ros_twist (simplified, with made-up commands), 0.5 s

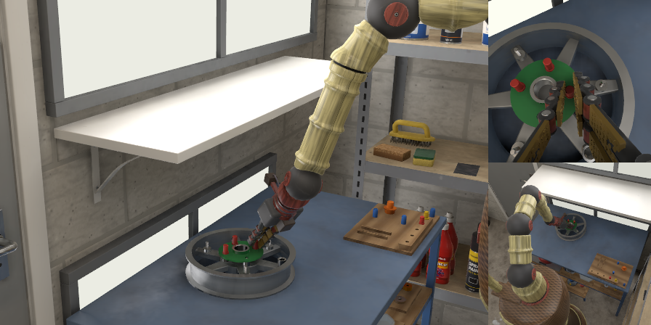R 731 57 89, 53 -37 -76, -58 -82 -1, 11. Base. Camera 172 1495 819, 36 -87 -32, -92 -39 2

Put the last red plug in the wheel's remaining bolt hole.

twist: {linear: {x: -0.001, y: 0.000, z: 0.001}, angular: {x: 0.00, y: 0.00, z: 0.00}}
gripper: {position: 0.026}
cmd_vel: {linear: {x: 0.000, y: 0.000}, angular: {z: 0.000}}
